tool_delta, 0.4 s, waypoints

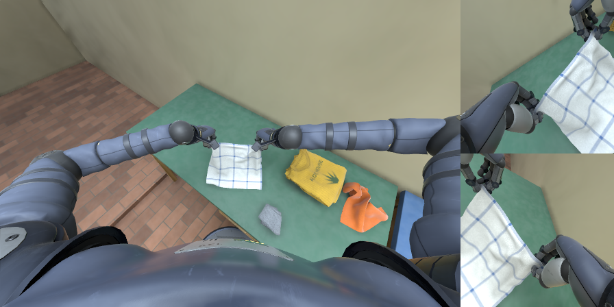R 132 555 373, 0 100 0, -33 0 95, 0, tips 15 44 122, 22 55 125, 4 54 124, -12 51 122, -28 52 109. L -89 553 384, 0 100 0, -42 0 -91, 0, tips 15 -46 122, 21 -57 125, 4 -55 124, -13 -53 122, -28 -55 109. Base. Head 3 58. Camera 1528, 0 85 53, 100 0 0

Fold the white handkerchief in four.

R486536527500500500500t502506498i499493497m500498499r500500500l500500500 L486465527500500500500t501494498i500506498m500500500r500500500l500500500 B500500500 E499500
